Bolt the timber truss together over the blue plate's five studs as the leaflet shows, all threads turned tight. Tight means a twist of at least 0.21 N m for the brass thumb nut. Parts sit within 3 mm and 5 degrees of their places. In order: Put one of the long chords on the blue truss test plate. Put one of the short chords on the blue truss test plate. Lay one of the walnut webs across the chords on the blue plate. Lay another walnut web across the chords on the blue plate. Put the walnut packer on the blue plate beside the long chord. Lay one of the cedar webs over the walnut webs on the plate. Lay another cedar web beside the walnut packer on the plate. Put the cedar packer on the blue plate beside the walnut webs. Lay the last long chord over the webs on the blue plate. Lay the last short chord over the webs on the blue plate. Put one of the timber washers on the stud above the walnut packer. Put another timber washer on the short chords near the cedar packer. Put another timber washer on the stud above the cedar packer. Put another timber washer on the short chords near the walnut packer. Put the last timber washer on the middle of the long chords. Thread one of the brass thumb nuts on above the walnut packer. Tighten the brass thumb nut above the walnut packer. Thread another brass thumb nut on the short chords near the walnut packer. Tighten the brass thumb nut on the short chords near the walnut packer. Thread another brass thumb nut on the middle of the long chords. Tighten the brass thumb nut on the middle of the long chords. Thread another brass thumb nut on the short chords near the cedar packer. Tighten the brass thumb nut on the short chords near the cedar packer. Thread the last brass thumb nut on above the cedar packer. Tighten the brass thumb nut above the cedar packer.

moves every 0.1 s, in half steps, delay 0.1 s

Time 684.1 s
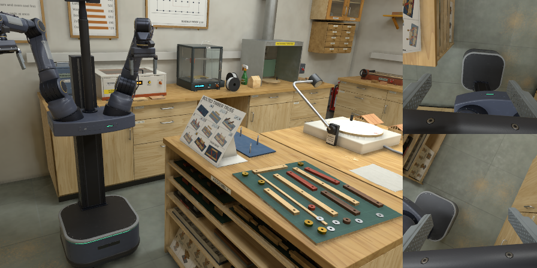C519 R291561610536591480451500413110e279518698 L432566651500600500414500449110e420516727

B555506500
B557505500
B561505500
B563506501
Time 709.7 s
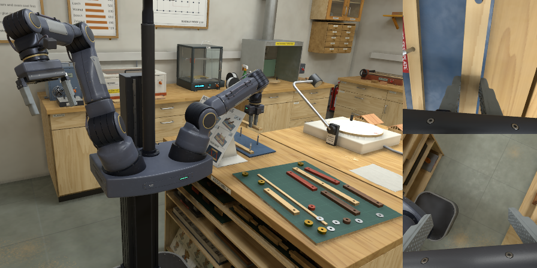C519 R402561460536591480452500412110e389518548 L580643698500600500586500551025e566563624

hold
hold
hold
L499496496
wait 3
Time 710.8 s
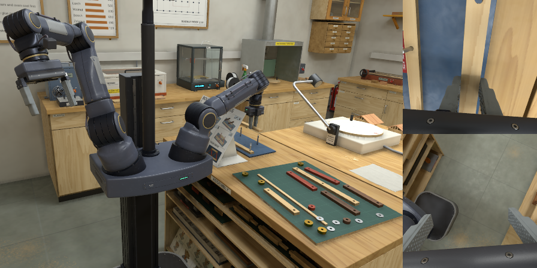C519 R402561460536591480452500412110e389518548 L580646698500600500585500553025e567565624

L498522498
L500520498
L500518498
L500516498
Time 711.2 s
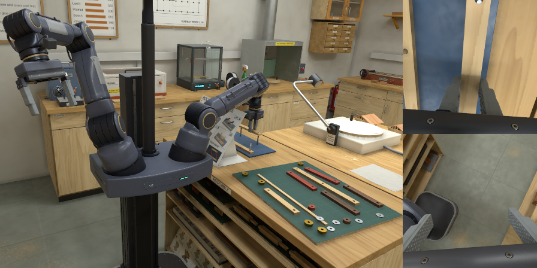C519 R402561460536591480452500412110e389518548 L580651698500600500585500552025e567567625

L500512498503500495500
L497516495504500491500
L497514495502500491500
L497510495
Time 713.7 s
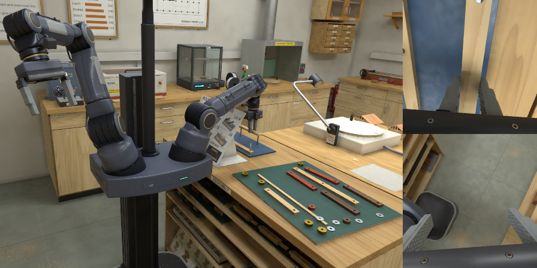C519 R402561460536591480452500412110e389519548 L581651698504600494586500551025e565568628

hold
hold
L498500498
L498500498500502500500
L498502498500504500500
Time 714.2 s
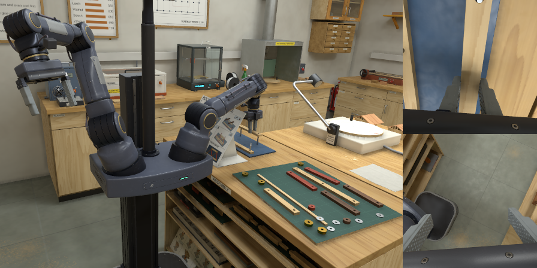C519 R402561460536591480452500412110e389519548 L581652698504600494585500552025e565568628

L500502500498504500500
L500500500500504500500
hold
L500500500
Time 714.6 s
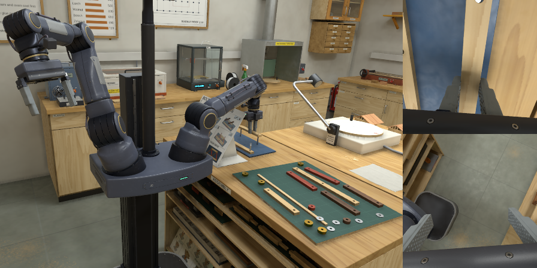C519 R402561460536591480452500412110e389519548 L581652698504600494586500551025e565569628

L500502498500500500500
hold
L498502498
L498500498500498500500
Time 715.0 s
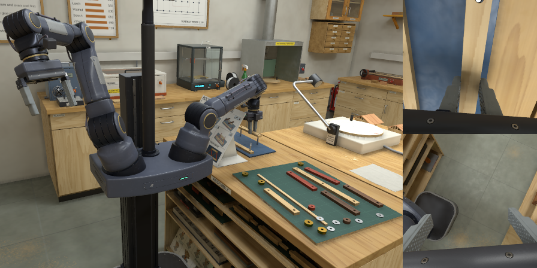C519 R402561460536591480452500412110e389519548 L581653698504600494586500551025e565569628

hold
hold
L499500496503500495500
L499504494506500491500
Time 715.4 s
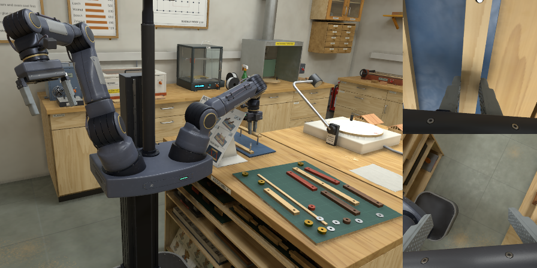C519 R402561460536591480452500412110e389519548 L581653698504600494586500551025e565569628

L497506495
L495506497
L494506499
L492504502
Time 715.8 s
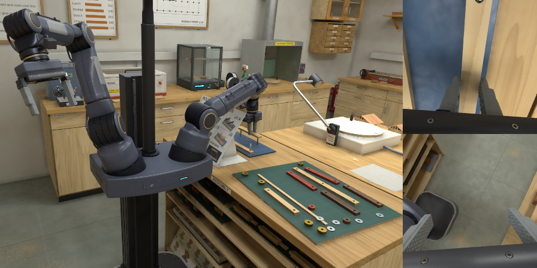C519 R402561460536591480452500412110e389519548 L581655698508600497586495551025e565568627

L494506499
L495506497
L495506497
hold
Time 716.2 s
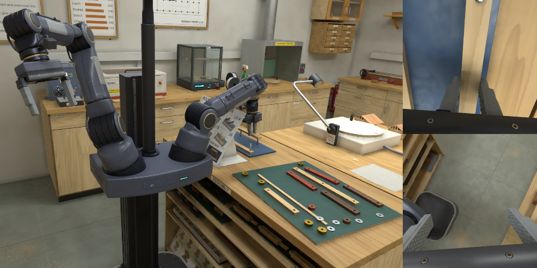C519 R402561460536591480452500412110e389519548 L581656698508600496586495551025e566568628

hold
hold
L497516496497500505500
L498534498494500509500
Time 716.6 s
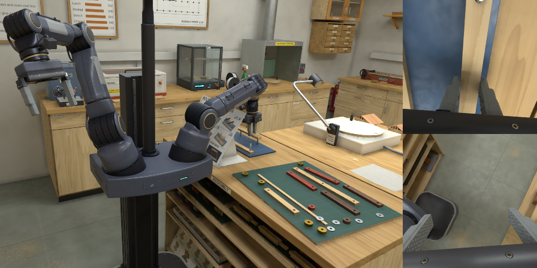C519 R402561460536591480452500412110e389519548 L581657698507600496586496551025e566570628

L498540498
L498536500
L500524498
L500514498
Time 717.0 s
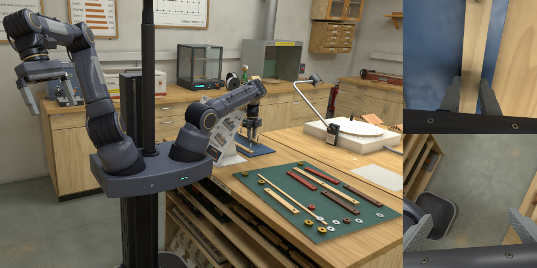C519 R402561460536591480452500412110e389519548 L581665698504600494586500551025e566576630

hold
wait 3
L498500498500500500511
hold
hold
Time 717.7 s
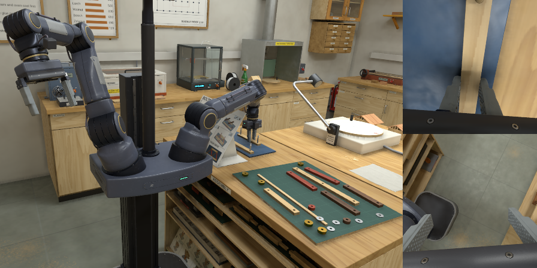C519 R402561460536591480452500412110e389519548 L581666698504600494586500551026e566576630

hold
L498500498
hold
L498486498
L498462498
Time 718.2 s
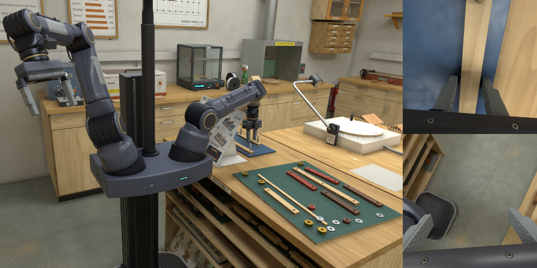C519 R402561460536591480452500412110e389519548 L580665698504600493586500551036e566576630

L501430496500504500500
L504402487500508500500
L514408458502522500500e507436454
L529440419502544500500e518434427
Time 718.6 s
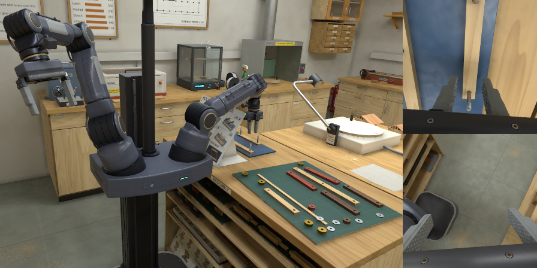C519 R402561460536591480452500412110e389519548 L582648694504600494590499545036e566564625

L539472388502562502500
L541490378502570502500
L542496375500570502500
L543498377500570500500
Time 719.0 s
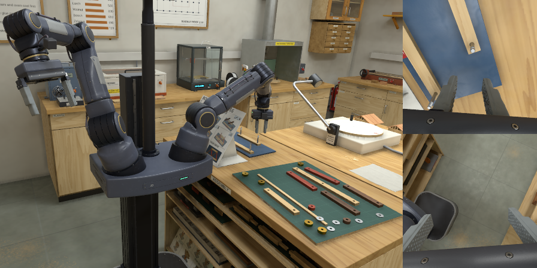C519 R402561460535591480452500412110e389518548 L591644669500600494600500497036e568550606

L541498378500570500500
L542498375502570500500
L541498380502568500500
L542498382502568500500
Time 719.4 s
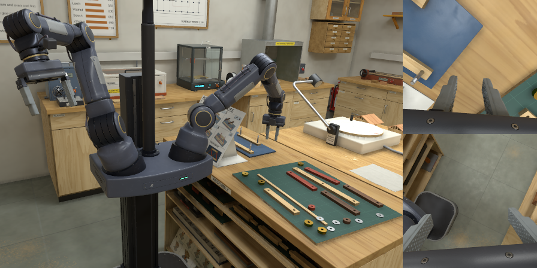C519 R402561460535591480452500412110e389518548 L600644643498600496585500447036e565540593

L543498379500570500500
L542496382500568500500
L543496379500570498500
L543498377500570498500
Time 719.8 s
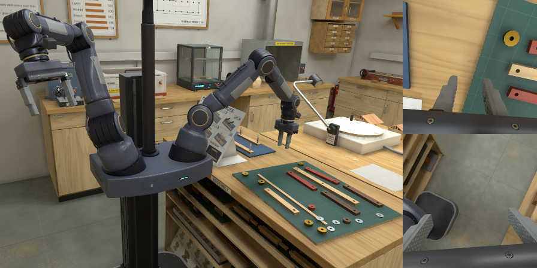C519 R402561460535591480452500412110e389518548 L610644617497600498546500411036e562535584

L542498382502568498500
L543498379502568498500e504504456
L543498381500568498500e508510458
L542498382500568498500
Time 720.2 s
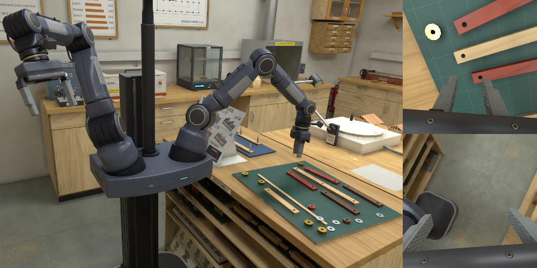C519 R402561460536591480452500412110e389519548 L620644591498600500496500400036e562536575

L543498379500570498500
L543498379500570498500
L542498382498568498500
L543498379498568498500
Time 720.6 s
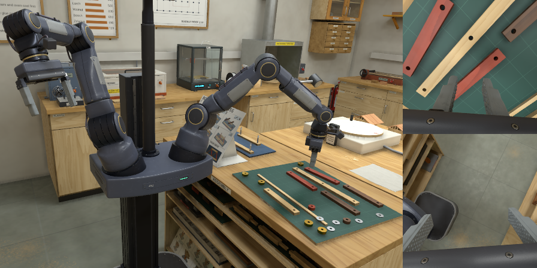C519 R402561460536591480452500412110e389519548 L630643564499600501446500416036e565541567

L542498383500566498500
L539498388500564498500
L531496410498552498500
L522496434498538498500
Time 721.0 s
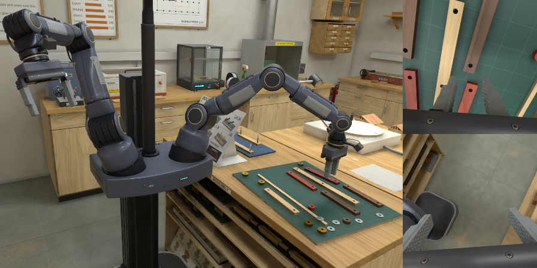C519 R403561460536591480452500412110e389519548 L638643541500600501414500449036e570550559

L513498463498522498500
hold
L500498498500502500500
hold
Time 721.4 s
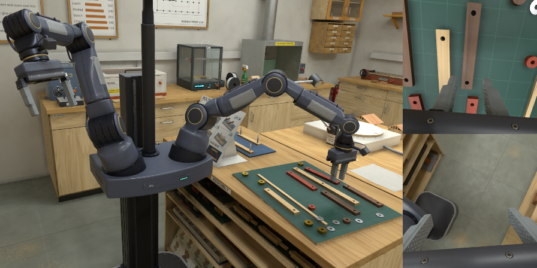C519 R402561460536591480452500412110e389519548 L640643536500600500409500458036e572552557

hold
L500516500
L504538497
L505562493
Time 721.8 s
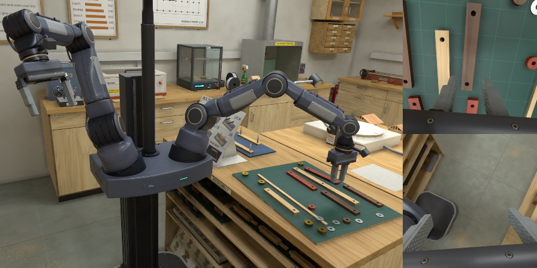C519 R402561460536591480452500412110e389519548 L641647535500600500409500458036e573555556

L506570491
L505566493
L504554497
L502540500
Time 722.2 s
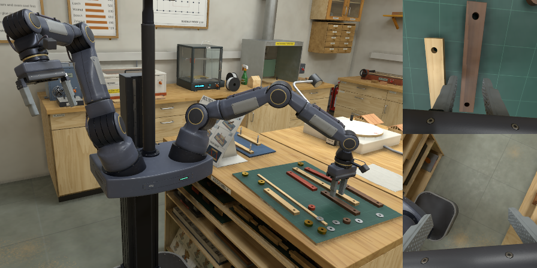C519 R403561460536591480452500412110e389519548 L642662534500600500409500458036e577564554

L498526502
L496514501
L498502500
hold
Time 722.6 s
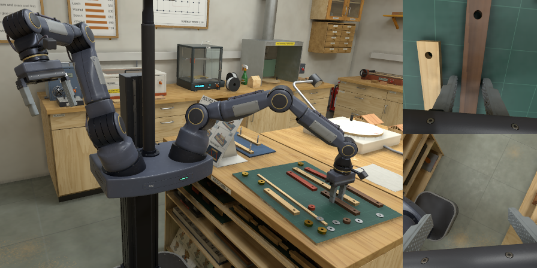C519 R402561460536591480452500412110e389519548 L642666534500600500409500458036e578567553

hold
hold
hold
L496498503
hold
hold
hold
L498498502500500500477
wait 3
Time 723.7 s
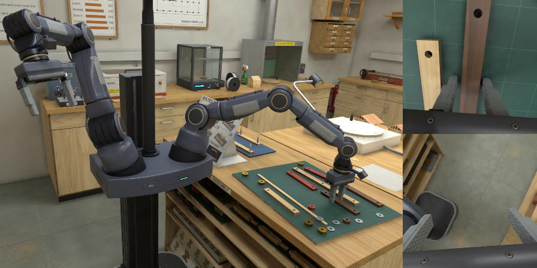C519 R402561460536591480452500412110e389519548 L642666534500600500409500458036e578566554

hold
hold
hold
hold
L498484500
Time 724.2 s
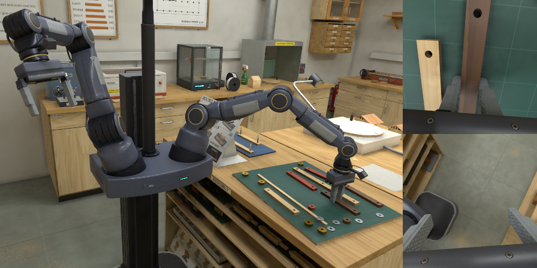C519 R402561460536591480452500412110e389519548 L642666534500600500409500458025e578566554

L498462500
L491444516500498498500
L476434546500494500500
L460444575500488500500
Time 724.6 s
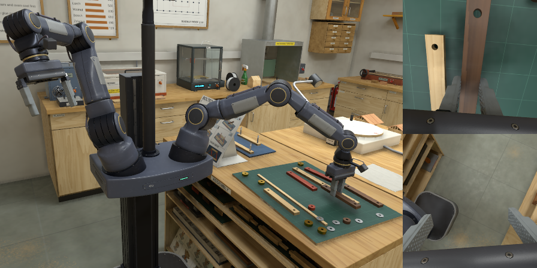C519 R403561460535591481452500412110e389519548 L640655538501600500410501456025e574557557

L448470596500484500500e470430543
L444486607500482500500e469438547
L441488612500482502500e469446551
L443488611500482502500
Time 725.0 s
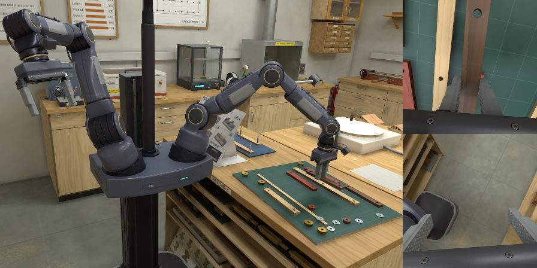C519 R402561460535591480452500412110e389518548 L628651560501600500417500445025e567543567

L441488612500482500500
L442488609500482500500
L443488611500482500500
L443490611500482500500
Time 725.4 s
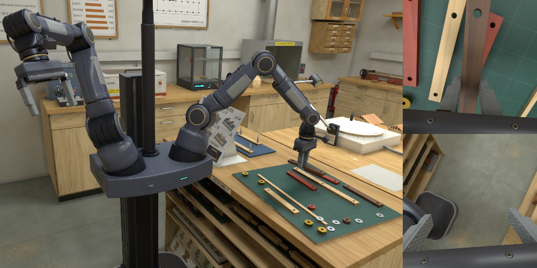C519 R402561460536591480452500412110e389518548 L616649585501600500425500434025e560534579

L442490609500482502500
L441488612500480502500
L440488610500480500500
L441488612500482500500
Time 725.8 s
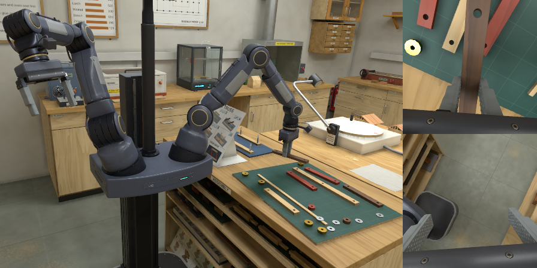C519 R402561460536591480452500412110e389518548 L603646608500600500435500424025e554530589

L443490611500482500500
L444490609500482500500
L444490607502482500500
L442488608502482500500
